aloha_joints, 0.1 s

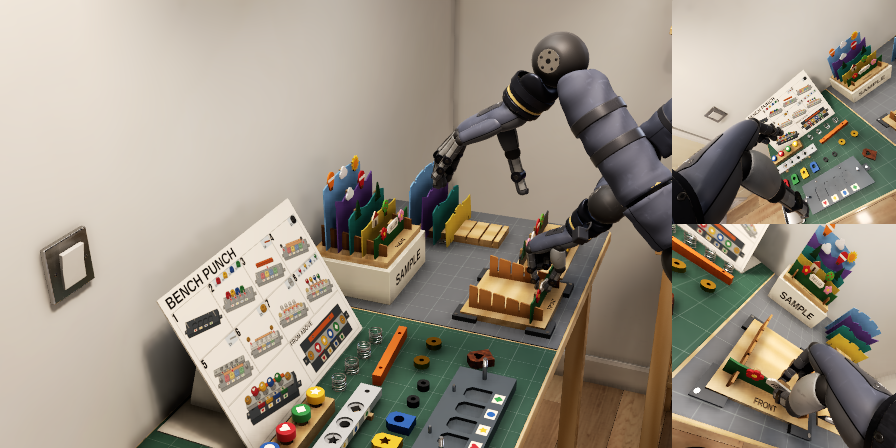R joints 39 8 -88 103 0 -97 92, 393 67 56, 3 0 -100, 100 -8 3, 0, tips 15 36 124, 16 54 126, 6 46 62, -11 43 56, -22 42 51. L joints 3 73 39 118 79 -100 17, 402 459 432, 0 0 -100, -100 0 0, 96, tips 15 12 123, 21 -106 124, 4 -106 125, -13 -107 122, -28 -104 102. Torso joints 812. Base. Camera 50 1599 929, 42 -80 -43, -89 -45 -4
[0.055, 1.271, 0.677, 2.061, 1.381, -1.742, 0.295, 1.00, 0.015, 0.012, 0.123, 0.021, -0.106, 0.124, 0.004, -0.106, 0.125, -0.013, -0.107, 0.122, -0.028, -0.104, 0.102, 0.674, 0.136, -1.530, 1.790, 0.003, -1.700, 1.599, 0.00, 0.015, 0.036, 0.124, 0.016, 0.054, 0.126, 0.006, 0.046, 0.062, -0.011, 0.043, 0.056, -0.022, 0.042, 0.051, 0.812, 0.000, 0.000, 0.000]

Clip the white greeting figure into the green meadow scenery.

[0.055, 1.271, 0.678, 2.063, 1.381, -1.743, 0.297, 1.00, 0.015, 0.012, 0.123, 0.021, -0.106, 0.124, 0.004, -0.106, 0.125, -0.013, -0.107, 0.122, -0.028, -0.104, 0.102, 0.685, 0.142, -1.539, 1.796, 0.016, -1.704, 1.607, 0.00, 0.018, 0.051, 0.119, 0.018, 0.039, 0.120, 0.006, 0.045, 0.062, -0.011, 0.044, 0.055, -0.022, 0.042, 0.051, 0.812, 0.000, 0.000, 0.000]
